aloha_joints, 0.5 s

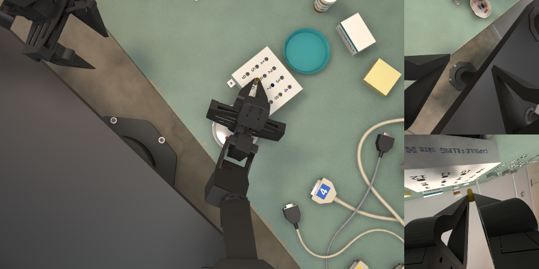R joints 43 20 132 23 -42 -10, 450 -186 82, 84 41 -37, -43 90 3, 8. L joints 56 2 111 26 36 161, 273 62 182, 9 -60 -80, -86 -45 23, 66. Camera 258 -217 877, 5 5 -100, 69 -72 0
[0.976, 0.029, 1.930, 0.450, 0.630, 2.806, 1.00, 0.742, 0.346, 2.308, 0.409, -0.734, -0.173, 0.12]

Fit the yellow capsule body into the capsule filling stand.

[0.976, 0.029, 1.930, 0.450, 0.630, 2.806, 1.00, 0.745, 0.366, 2.303, 0.412, -0.754, -0.198, 0.12]
